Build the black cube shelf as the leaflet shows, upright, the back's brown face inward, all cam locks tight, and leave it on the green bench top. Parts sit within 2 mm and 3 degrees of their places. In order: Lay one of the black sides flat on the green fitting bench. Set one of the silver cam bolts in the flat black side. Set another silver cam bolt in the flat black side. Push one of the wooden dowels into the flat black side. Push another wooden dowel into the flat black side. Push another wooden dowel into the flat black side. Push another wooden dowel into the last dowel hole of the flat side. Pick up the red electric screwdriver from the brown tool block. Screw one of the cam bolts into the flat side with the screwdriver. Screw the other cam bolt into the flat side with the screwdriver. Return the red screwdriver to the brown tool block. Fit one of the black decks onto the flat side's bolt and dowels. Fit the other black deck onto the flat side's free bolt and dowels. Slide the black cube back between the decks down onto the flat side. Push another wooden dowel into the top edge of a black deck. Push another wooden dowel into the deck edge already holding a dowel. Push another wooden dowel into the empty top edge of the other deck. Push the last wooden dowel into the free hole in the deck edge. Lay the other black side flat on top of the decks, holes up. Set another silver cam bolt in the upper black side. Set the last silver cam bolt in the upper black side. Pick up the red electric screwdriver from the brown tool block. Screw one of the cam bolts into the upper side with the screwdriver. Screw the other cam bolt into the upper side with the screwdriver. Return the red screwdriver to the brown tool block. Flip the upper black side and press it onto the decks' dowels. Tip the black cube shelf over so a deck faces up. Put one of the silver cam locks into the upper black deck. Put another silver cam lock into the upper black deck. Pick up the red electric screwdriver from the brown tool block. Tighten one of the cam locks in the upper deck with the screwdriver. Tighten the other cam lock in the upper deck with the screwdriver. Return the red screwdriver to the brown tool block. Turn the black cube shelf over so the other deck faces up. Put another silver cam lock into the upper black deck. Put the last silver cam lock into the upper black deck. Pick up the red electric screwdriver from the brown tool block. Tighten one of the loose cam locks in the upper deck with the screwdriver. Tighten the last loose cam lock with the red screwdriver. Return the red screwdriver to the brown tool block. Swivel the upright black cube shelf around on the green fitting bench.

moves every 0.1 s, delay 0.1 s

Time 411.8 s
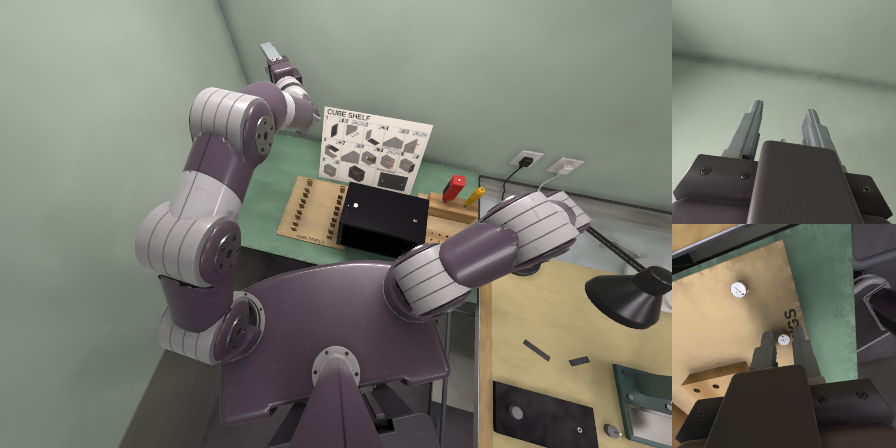C566 R610734301500600500465500406022e602607297 L454604414455499589496600499049e464564309

hold
hold
R500498499
R500492499
R499483499
R494470502
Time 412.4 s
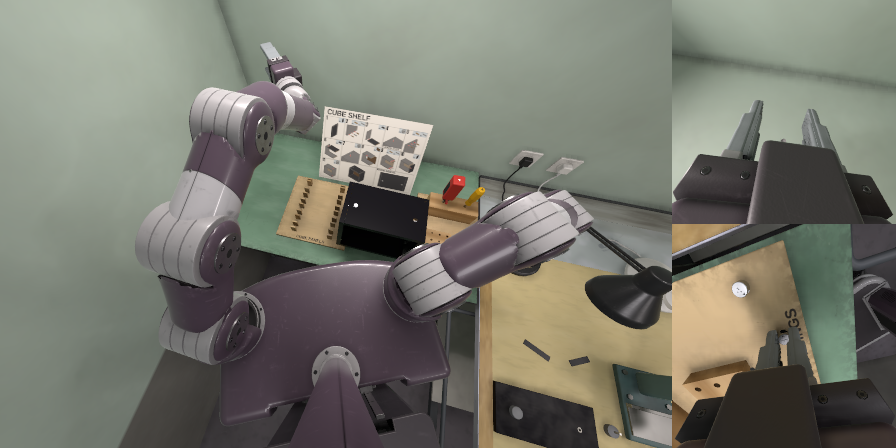C566 R610732301500600500465500406012e602604297 L454604414455499589496600499049e464564309

R489460506
R483451509
R479446513
R477444515500500502500
R477446515501500503500
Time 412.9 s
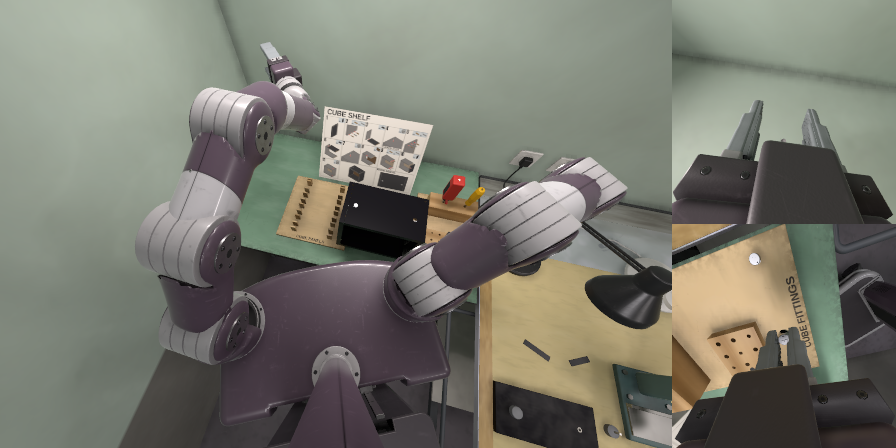C566 R603708306501600500465500406012e594579302 L454604414455499589496600499049e464564309

R475447516501500503500
R471449519
R465456523500500503500
R460464528
R458475531500500503500
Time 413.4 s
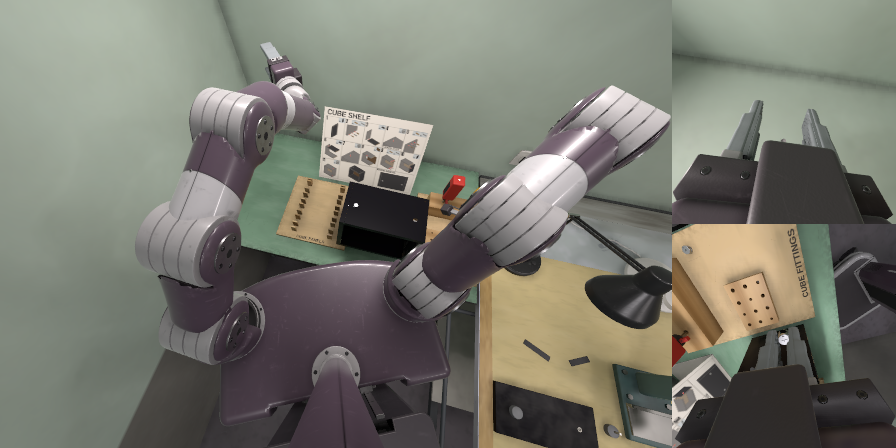C566 R588683317498600501465500406012e577556307 L454604414455499589496600499049e464564310

R459484530
R468491522501500502500
R479495515
R490498507
hold
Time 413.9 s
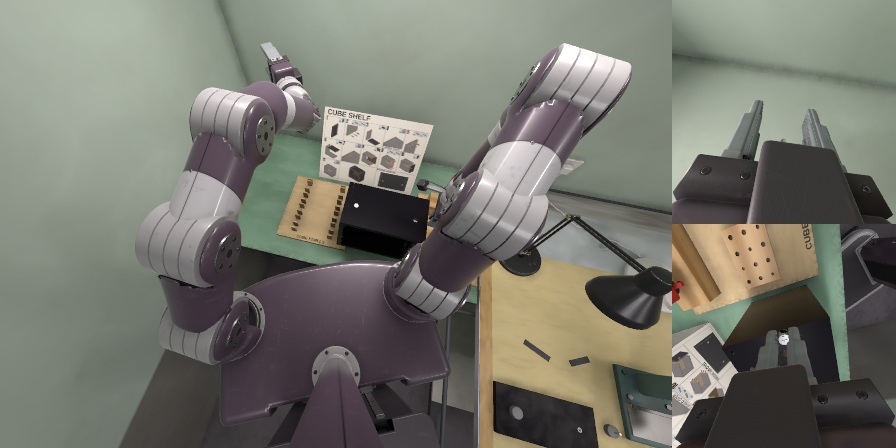C566 R573677328496600501465499406012e566552312 L454604414455499589496600499049e465564309

R499499499
hold
R498499499
R493501501
R487503504
